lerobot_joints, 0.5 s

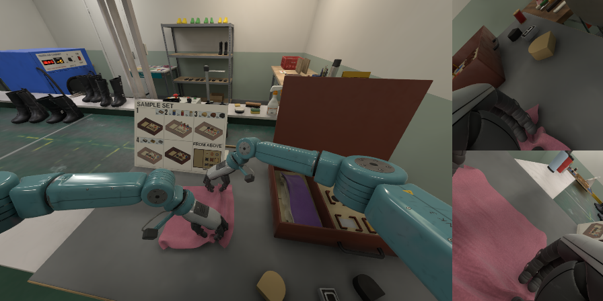R joints 86 13 -91 66 105 -51 -43, 540 33 14, 0 1 -100, 7 100 1, 20, tips 16 34 122, 21 69 125, 4 69 124. L joints 85 41 -97 118 87 -45 -21, 369 51 15, 0 0 -100, 5 100 0, 19, tips 16 -34 122, 21 -67 124, 4 -69 124. Torso joints 292. Base. Head 0 37. Camera 160 0 490, 80 0 -60, 0 -100 0
{"right_j1.pos": 85.6, "right_j2.pos": 12.8, "right_j3.pos": -91.3, "right_j4.pos": 65.8, "right_j5.pos": 105.1, "right_j6.pos": -51.0, "right_j7.pos": -42.5, "right_grip.pos": 21, "right_thumb_x.pos": 16.2, "right_thumb_y.pos": 34.5, "right_thumb_z.pos": 121.9, "right_index_x.pos": 21.3, "right_index_y.pos": 69.3, "right_index_z.pos": 124.8, "right_middle_x.pos": 3.9, "right_middle_y.pos": 69.1, "right_middle_z.pos": 124.4, "left_j1.pos": 85.3, "left_j2.pos": 41.2, "left_j3.pos": -97.4, "left_j4.pos": 117.7, "left_j5.pos": 86.5, "left_j6.pos": -45.1, "left_j7.pos": -20.5, "left_grip.pos": 20, "left_thumb_x.pos": 16.3, "left_thumb_y.pos": -33.9, "left_thumb_z.pos": 121.8, "left_index_x.pos": 21.0, "left_index_y.pos": -67.5, "left_index_z.pos": 124.4, "left_middle_x.pos": 3.8, "left_middle_y.pos": -68.7, "left_middle_z.pos": 124.0, "t1.pos": 291.8, "forward.pos": 0.0, "left.pos": 0.0, "turn_left.pos": 0.0, "pan.pos": 0.1, "tilt.pos": 37.2}

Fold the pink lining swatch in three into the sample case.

{"right_j1.pos": 85.3, "right_j2.pos": 12.6, "right_j3.pos": -91.5, "right_j4.pos": 65.4, "right_j5.pos": 104.9, "right_j6.pos": -51.2, "right_j7.pos": -42.8, "right_grip.pos": 0, "right_thumb_x.pos": 16.2, "right_thumb_y.pos": 40.2, "right_thumb_z.pos": 120.7, "right_index_x.pos": 20.9, "right_index_y.pos": 57.3, "right_index_z.pos": 123.0, "right_middle_x.pos": 3.9, "right_middle_y.pos": 62.5, "right_middle_z.pos": 123.4, "left_j1.pos": 85.1, "left_j2.pos": 41.1, "left_j3.pos": -97.6, "left_j4.pos": 117.4, "left_j5.pos": 86.4, "left_j6.pos": -45.3, "left_j7.pos": -20.7, "left_grip.pos": 0, "left_thumb_x.pos": 16.3, "left_thumb_y.pos": -39.7, "left_thumb_z.pos": 121.1, "left_index_x.pos": 20.3, "left_index_y.pos": -57.1, "left_index_z.pos": 123.5, "left_middle_x.pos": 4.7, "left_middle_y.pos": -62.6, "left_middle_z.pos": 124.1, "t1.pos": 291.4, "forward.pos": 0.0, "left.pos": 0.0, "turn_left.pos": 0.0, "pan.pos": 0.2, "tilt.pos": 37.1}
